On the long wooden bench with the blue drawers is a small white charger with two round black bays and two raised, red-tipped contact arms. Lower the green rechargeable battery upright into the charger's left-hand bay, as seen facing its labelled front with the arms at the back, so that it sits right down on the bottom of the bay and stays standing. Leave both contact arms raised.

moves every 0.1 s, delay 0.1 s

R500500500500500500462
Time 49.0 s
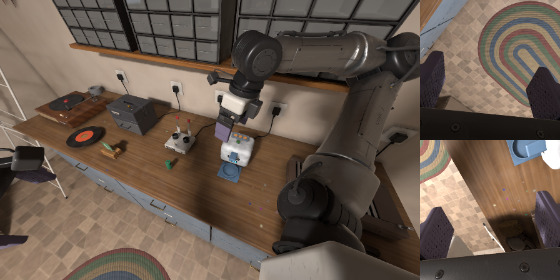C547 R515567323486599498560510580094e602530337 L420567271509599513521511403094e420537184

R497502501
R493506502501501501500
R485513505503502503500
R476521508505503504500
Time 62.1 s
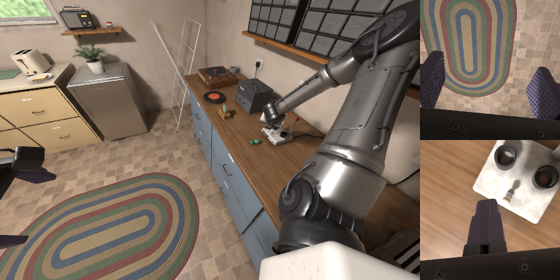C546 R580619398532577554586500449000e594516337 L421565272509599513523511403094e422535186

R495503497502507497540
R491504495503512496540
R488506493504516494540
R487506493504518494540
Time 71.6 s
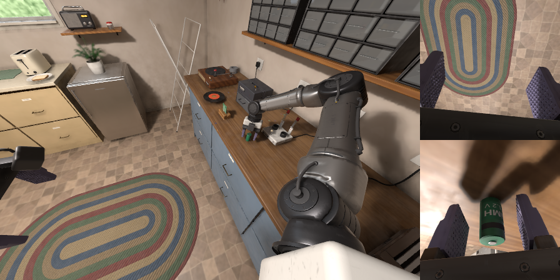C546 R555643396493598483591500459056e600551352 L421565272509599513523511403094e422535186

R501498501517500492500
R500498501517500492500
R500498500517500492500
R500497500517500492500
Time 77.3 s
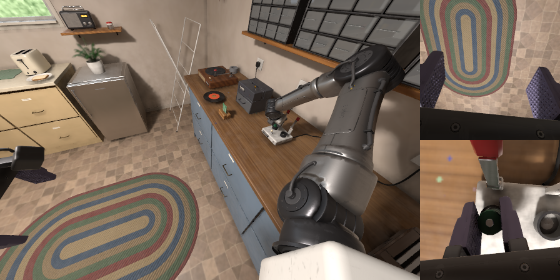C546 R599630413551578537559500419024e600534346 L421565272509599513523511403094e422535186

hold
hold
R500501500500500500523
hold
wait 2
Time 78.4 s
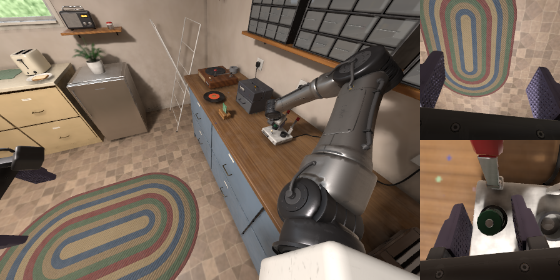C546 R599631413551578537559500419047e600535346 L421565272509599513523511403094e422535186

R497494498
R494487496
R490479493e505488490
R487470491500500499500
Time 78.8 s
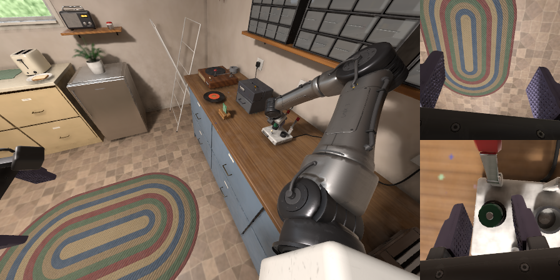C546 R597627412551578537559500419047e600533345 L421565272509599513523511403094e422535186

R485465490501500499500
R485463490501500499500
R488465491501500499500
R491472493501500498500
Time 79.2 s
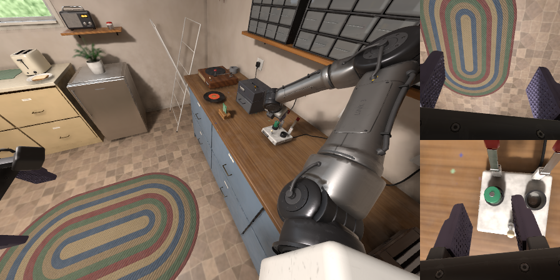C546 R591612408552577538559500419047e602525339 L421565272509599513523511403094e422535186

R494482495
R496491497
R499496499
hold
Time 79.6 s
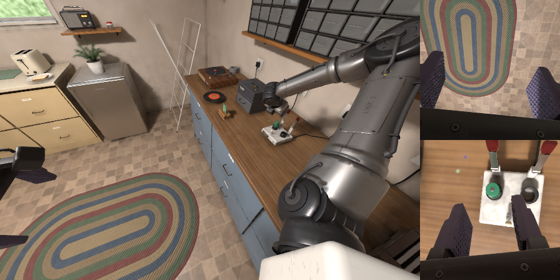C546 R589605406553575539559500419047e601520336 L421565272509599513523511403094e422535186

hold
hold
hold
hold
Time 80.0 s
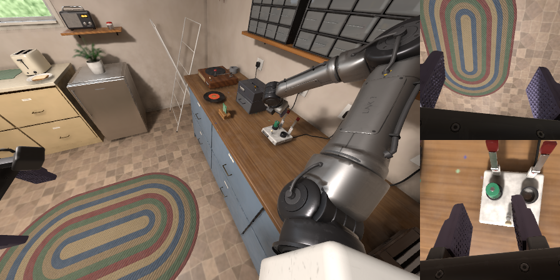C546 R589605406553576539559500419047e601520335 L421565272509599513523511403094e422535186

hold
hold
hold
hold
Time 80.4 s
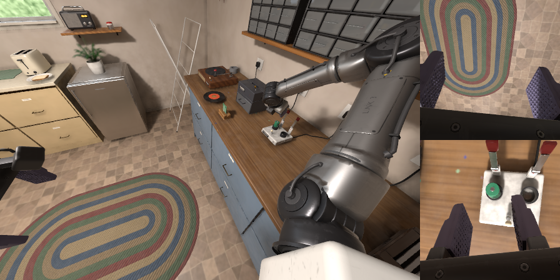C546 R589605406553576539559500419047e601520335 L421565272509599513523511403094e422535186

done
